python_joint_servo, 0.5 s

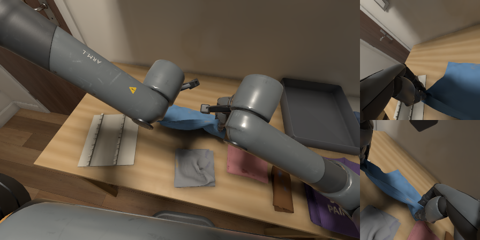R joints 28 42 -45 143 29 -107 69, 417 -75 148, -16 2 -99, 99 5 -16, 0, tips 15 41 124, 24 54 125, 6 52 127, -13 48 121. L joints 118 61 -121 142 75 -80 144, 432 142 148, -11 2 -99, -71 -70 7, 0, tips 17 -38 124, 24 -51 125, 6 -48 125, -13 -48 121. Torso joints 597. Base. Head 8 55. Camera 121 10 581, 57 8 -82, 14 -99 0
right.servo_j([0.489, 0.726, -0.778, 2.491, 0.504, -1.871, 1.202])
right.gripper.move(0.000)
right.move_thumb(0.015, 0.041, 0.124)
right.move_index(0.024, 0.054, 0.125)
right.move_middle(0.006, 0.052, 0.127)
right.move_ring(-0.013, 0.048, 0.121)
left.servo_j([2.058, 1.057, -2.114, 2.485, 1.301, -1.388, 2.516])
left.gripper.move(0.000)
left.move_thumb(0.017, -0.038, 0.124)
left.move_index(0.024, -0.051, 0.125)
left.move_middle(0.006, -0.048, 0.125)
left.move_ring(-0.013, -0.048, 0.121)
torso.move(0.597)
base.move(0.000, 0.000, 0.000)
head.move(0.139, 0.961)

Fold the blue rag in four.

right.servo_j([0.408, 0.651, -0.776, 2.504, 0.431, -1.922, 1.156])
right.move_thumb(0.018, 0.059, 0.118)
right.move_index(0.023, 0.044, 0.122)
right.move_middle(0.006, 0.043, 0.122)
right.move_ring(-0.012, 0.048, 0.121)
left.servo_j([2.575, 0.602, -2.545, 2.508, 1.493, -0.790, 2.634])
left.move_thumb(0.019, -0.055, 0.118)
left.move_index(0.023, -0.041, 0.121)
left.move_middle(0.006, -0.043, 0.122)
left.move_ring(-0.012, -0.048, 0.121)
